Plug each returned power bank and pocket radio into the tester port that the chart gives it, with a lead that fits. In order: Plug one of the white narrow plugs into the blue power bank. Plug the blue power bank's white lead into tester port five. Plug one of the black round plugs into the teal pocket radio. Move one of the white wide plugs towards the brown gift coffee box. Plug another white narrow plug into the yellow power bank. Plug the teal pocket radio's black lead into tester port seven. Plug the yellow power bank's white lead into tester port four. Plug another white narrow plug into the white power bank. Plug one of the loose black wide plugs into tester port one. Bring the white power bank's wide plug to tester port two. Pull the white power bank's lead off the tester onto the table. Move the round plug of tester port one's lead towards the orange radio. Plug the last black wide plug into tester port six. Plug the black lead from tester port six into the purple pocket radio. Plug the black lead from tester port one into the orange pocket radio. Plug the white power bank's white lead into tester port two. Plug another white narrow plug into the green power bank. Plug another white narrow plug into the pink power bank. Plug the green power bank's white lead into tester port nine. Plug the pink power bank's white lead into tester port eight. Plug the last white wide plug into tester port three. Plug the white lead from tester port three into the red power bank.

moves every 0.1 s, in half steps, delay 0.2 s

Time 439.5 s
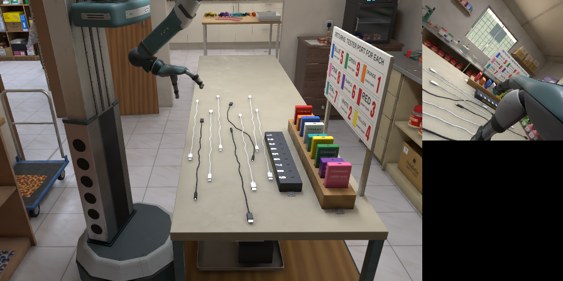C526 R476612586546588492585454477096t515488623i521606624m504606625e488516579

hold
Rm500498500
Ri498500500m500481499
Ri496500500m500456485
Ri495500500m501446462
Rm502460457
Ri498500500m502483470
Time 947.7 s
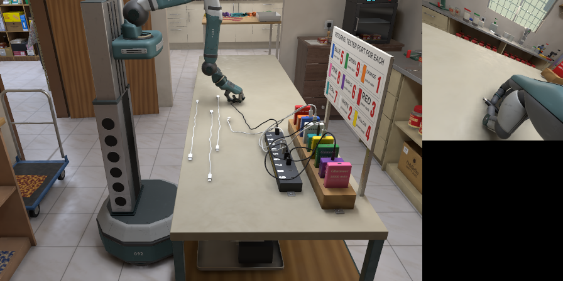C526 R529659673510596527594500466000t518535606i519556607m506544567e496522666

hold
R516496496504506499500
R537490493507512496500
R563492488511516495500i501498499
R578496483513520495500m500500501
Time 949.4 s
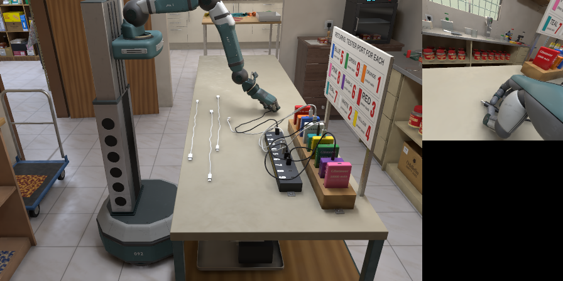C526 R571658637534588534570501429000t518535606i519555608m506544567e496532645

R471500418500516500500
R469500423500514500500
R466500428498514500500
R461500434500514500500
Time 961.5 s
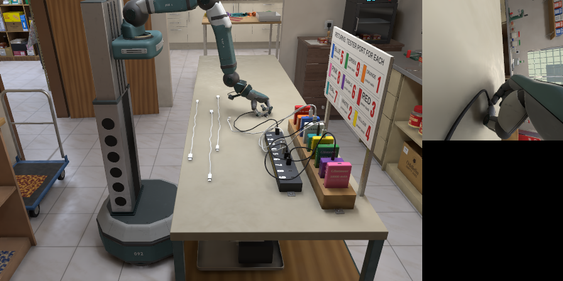C526 R561658625532576443590495543000t517535606i519556608m507544567e496532645

hold
hold
R500494498
R500478498
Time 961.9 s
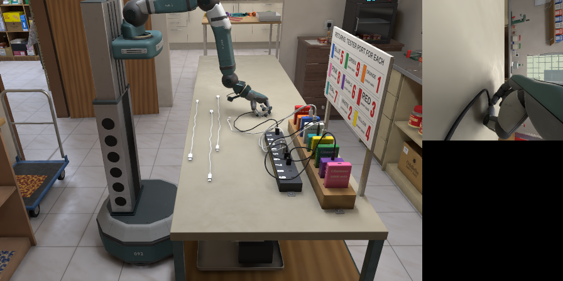C526 R561658625533575442590495544000t517535606i519556608m507544567e496532645

R502462493501502498500i501497498
R504456484503506495500
R510462467508512492500
R517472446511518485500m500500501
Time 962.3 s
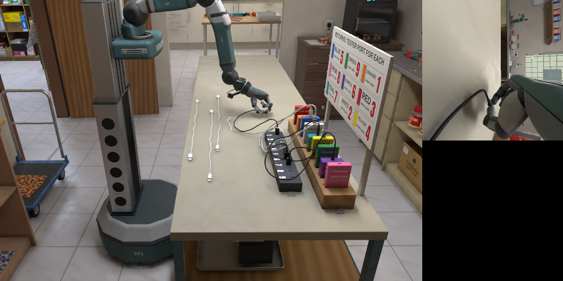C526 R561651623533575443590493542000t517535606i519555608m507544567e495526644

R523478435512522481500
R524480432514522480500
R524480432513522478500
R524480430513520478500
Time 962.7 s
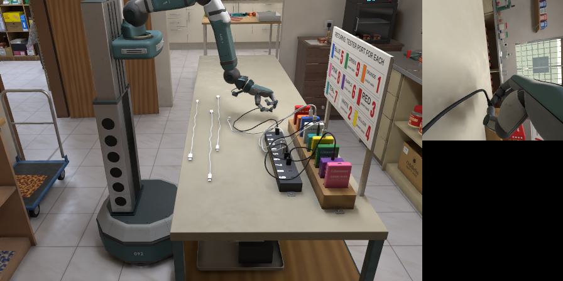C526 R566646610534576445594478527000t517535606i519555608m507544568e493527638

R524480430513520478500
R523482435511518479500
R523490443508514484500
R523498453504508491500
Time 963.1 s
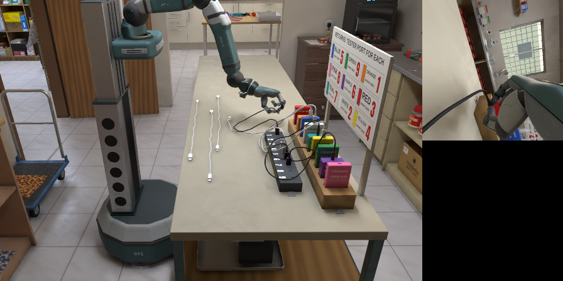C526 R571642596538576447592461510000t517535606i519555608m507544568e492530632

R522506464501506496500
R521508470
R520510472500502500500
R520510474500502500500
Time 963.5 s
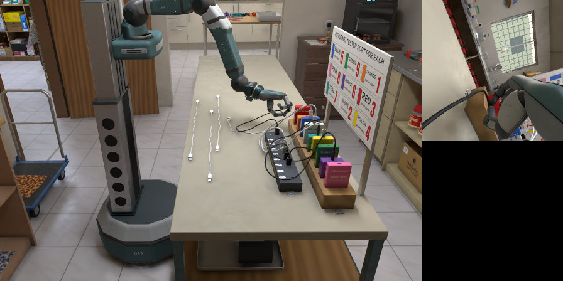C526 R576642587539575447590457505000t517535606i519555608m507544568e491536629

R514508482
R506502492
hold
hold
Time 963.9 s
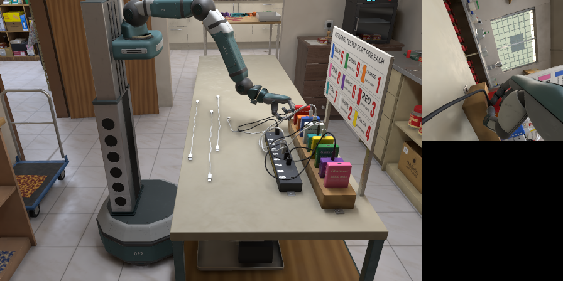C526 R579644583538575446590457504000t517535606i519555608m507544568e491539627

hold
R504502499
R508506498t501502499i500498499
R508508500m500499501
R506508500
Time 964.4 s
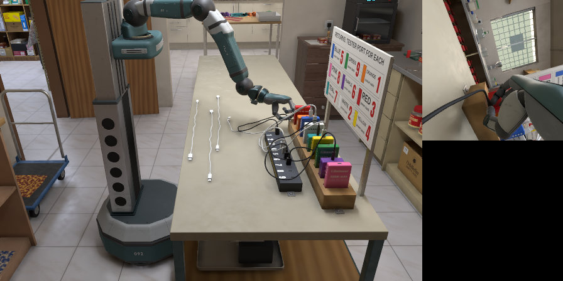C526 R580644583538575446590457504000t518534606i519555608m507544568e491540627

R502506501i500499500m500500501
R502506500t500502500m500500501
R502506500
Rt500501500m500500501
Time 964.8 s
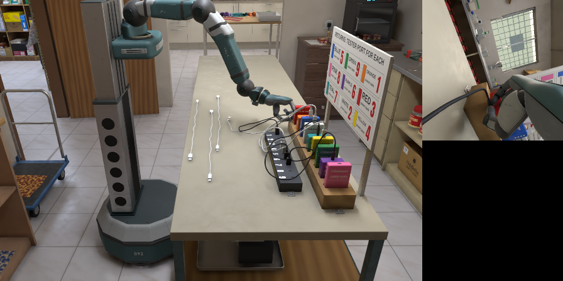C526 R581645583538575446590457504000t518535606i519556608m507544569e492542627

Ri500498499m500500501
hold
hold
R498504500
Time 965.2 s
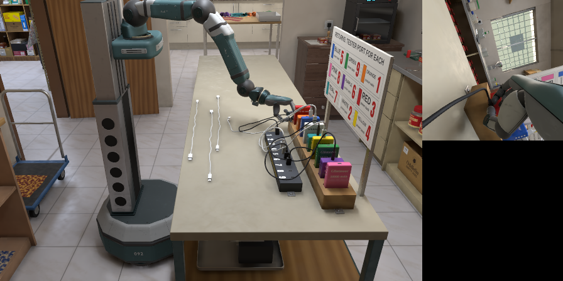C526 R581646583538575446590457504000t517535606i519556608m507543570e492542628

R496506499
hold
R498508500m500500501
R498508500
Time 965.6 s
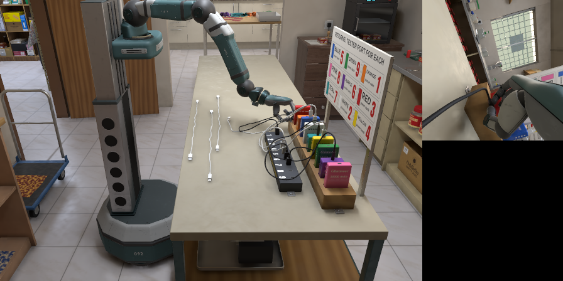C526 R581646583538575446590457504000t517535606i518556608m507543570e492542627

hold
hold
R500508500
hold
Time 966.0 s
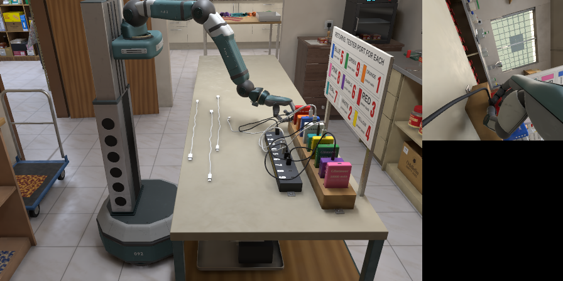C526 R581646583538575446590457504000t517535606i518557608m507543571e492542627

hold
Ri501496499
R498506500t501504499i501494498m500500499
R494494500t501506497i501492496m500500497
R487478499
R485464500t500505498i501494497m500500497
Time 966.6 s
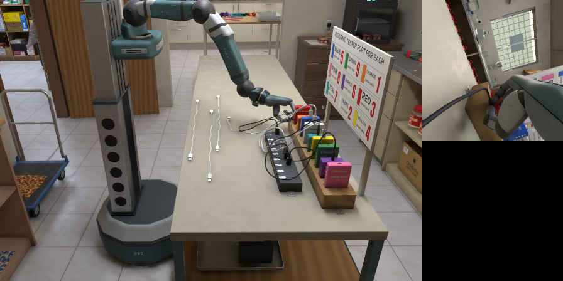C526 R581646583538575446590457504000t518535606i519556608m507543570e491542627

R482456500500502500500t500503499i501496498m500500497
R476452502t500502499
R470450503t501503499m500501498
R468452504500502500500
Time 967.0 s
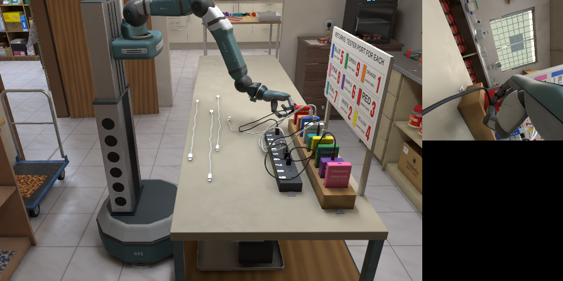C526 R577638584538575446590457503000t518535606i519555608m507543566e490531627

R472458503t501505498i501495497m500501499
R484476500m500501498
Rt500506497i501494496
R500500498t500504499i500496498
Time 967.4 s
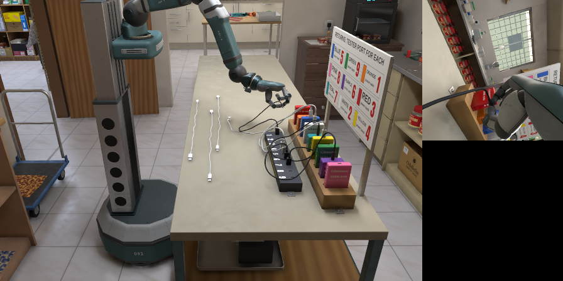C526 R571629585537575446590457503000t518535606i519555608m507545565e487521628

Rt500503499i500497498m500499501
hold
Rm500499502
R501492498509504496500t500505498i501495498m500500501
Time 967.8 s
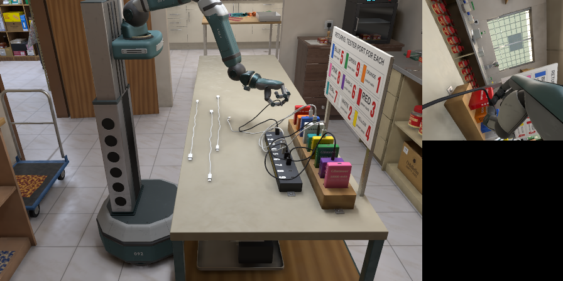C526 R571628585537575445590457502000t518535606i519555608m507545564e487521628

R505478495526512489500m500501499
R507468494537518484500i501495497
R509464494541520482500
R509466494543520481500m500500499
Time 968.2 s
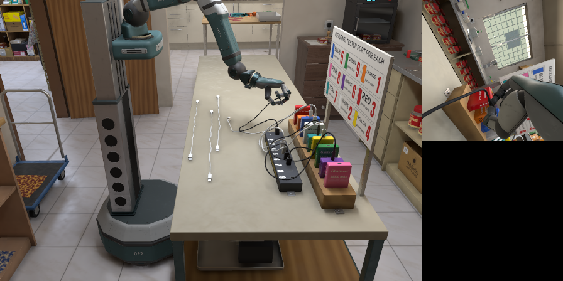C526 R572626584538580453588453492000t517535606i519555608m507545564e486518628

R509466494541520482500
R508466492541520482500
R510468489541520482500
R511470487541520482500
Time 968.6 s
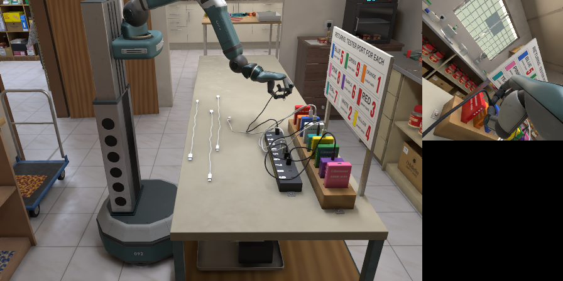C526 R574618584544585473577448464000t517535606i519555608m507545563e484514627

R515474484541520482500
R517476479539522482500
R520480472538522480500
R524484465538522480500t501506497i501494496
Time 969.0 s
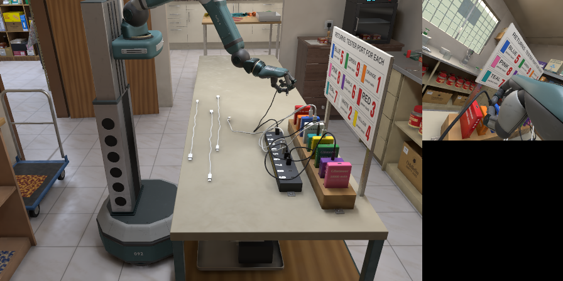C526 R577612581554584492563454437000t517535606i519555608m507545563e482512626

R527490460538524480500i501494497
R530494453538524480500t501507497i501493496
R531496451538524480500t501508497
R533498449538524480500t501509496i502491495
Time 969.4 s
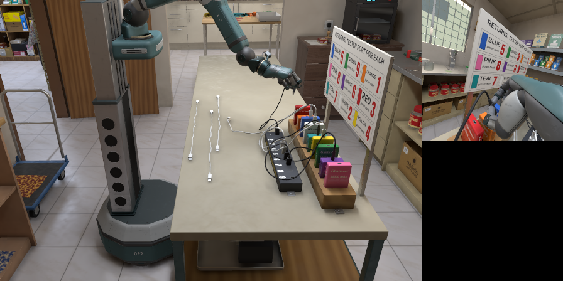C526 R583609574565576505544468416000t518535606i519555608m507545563e483516624

R533498449536524481500t501510495i502490494
R529502450531522482500t501511494i502489493
R519508452523518486500
R509510463513512493500t501510495
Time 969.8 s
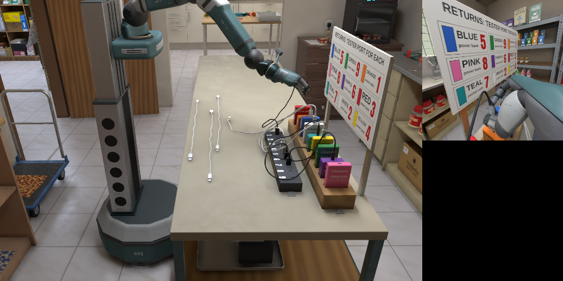C526 R591608564577563512525489404000t518536606i519555608m507545563e484526620

R501506481
R499502494500502498500t503508497i498492495
Rt503504498i497494496
R500500500500500500500t503503499i497495497
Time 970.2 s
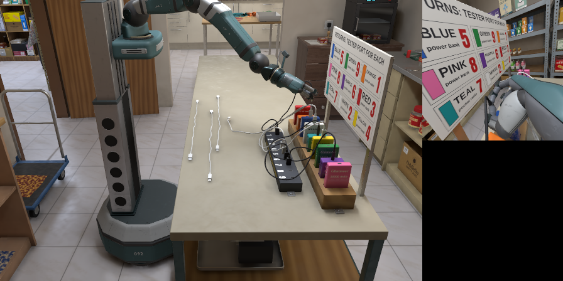C526 R593610558581558512518496402000t516537605i523554608m507545563e485531618

hold
Ri500495497
hold
hold
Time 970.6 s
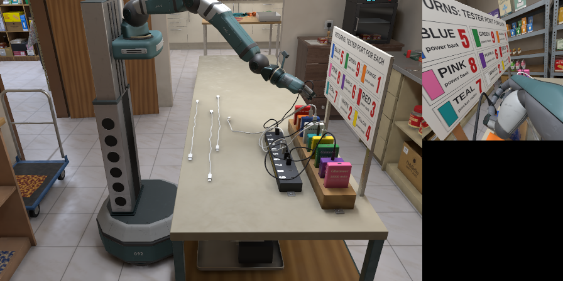C526 R593610558581558512518496402000t518535606i520555608m507545563e485531618

hold
R498510517505502495500
R498522533508502492500
R499530535508502492500
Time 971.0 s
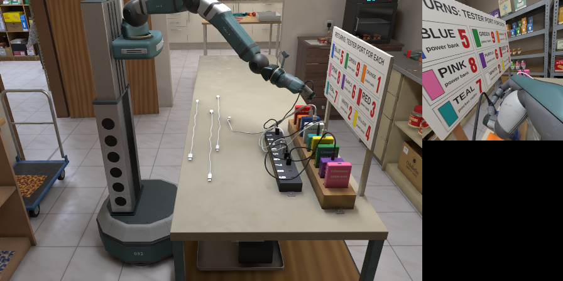C526 R593610558581557512518496402000t518535606i520555608m507545563e485531619

R499534527507502494500
R500538515
R501534504501500498500
R500532500
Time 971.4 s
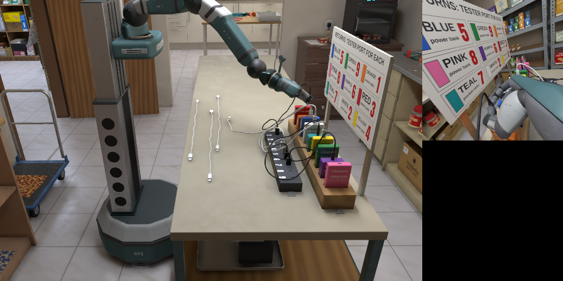C526 R593616565584552515517501401000t518535606i520555608m507545563e486534620

R499528496500500500500
R498524492
R500516490500502500500
R500510494
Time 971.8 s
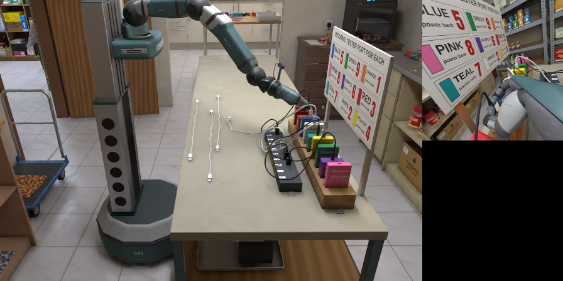C526 R593623565584552514516501401000t518535606i520555608m507545563e487540619

hold
hold
hold
hold
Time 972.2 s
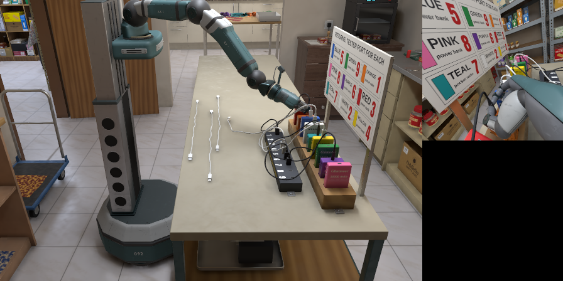C526 R593625564585551514516501401000t518535606i520555608m507545563e487541619

R498500499
hold
hold
R500498500
hold
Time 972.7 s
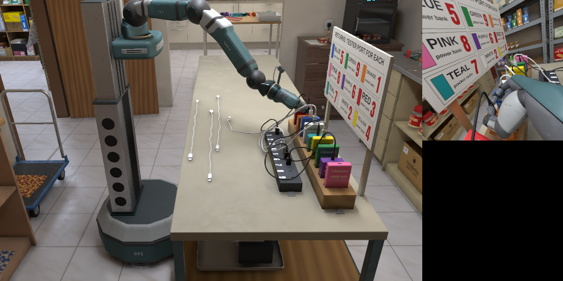C526 R593625563585551514516501401000t518535606i520555608m507545563e487541619

hold
R500504500
R500506498
R500508498
R500506500
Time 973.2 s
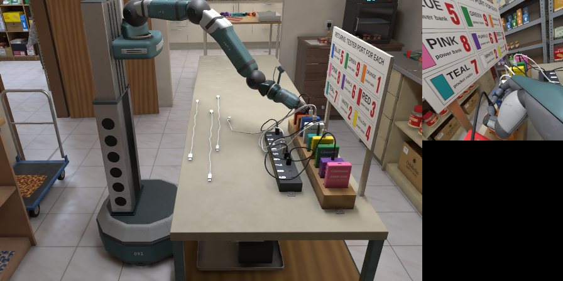C526 R593625563585551514516501401000t518535606i520555608m507545563e487542619

R500506500
R500504500
R500504500
hold
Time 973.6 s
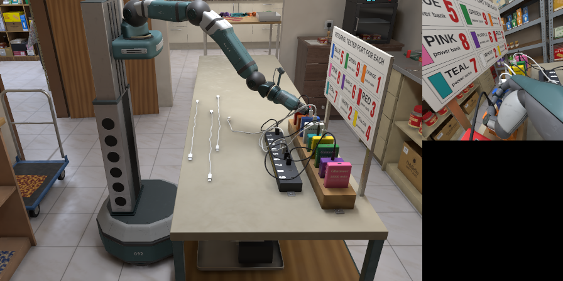C526 R593626563585551514516501401000t518535606i520555608m507545563e487543619

hold
hold
Rt501507497i500494496
R500504502t502508496i501493495
R500506502t502507497i501494496
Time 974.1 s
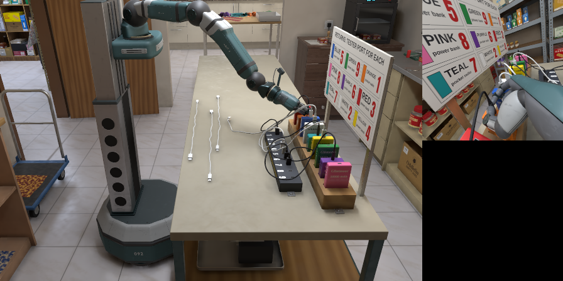C526 R593626563585551514516501401000t518535606i519555608m507545563e487543619

R500508502t501508497i501493496
Rt499510495i501492495
Rt499511495i502490495
Rt500512494i502489494
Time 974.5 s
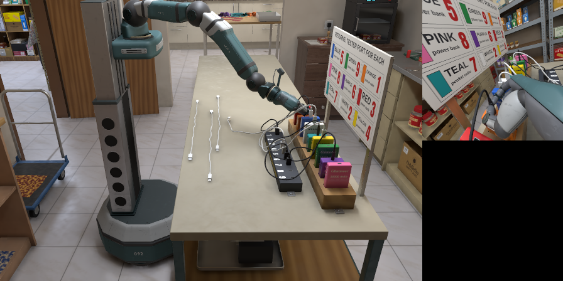C526 R593627563585551514516501401000t519535606i519555608m507545563e487544619

Rt500513493i502488492
R500504500i502488492
hold
hold
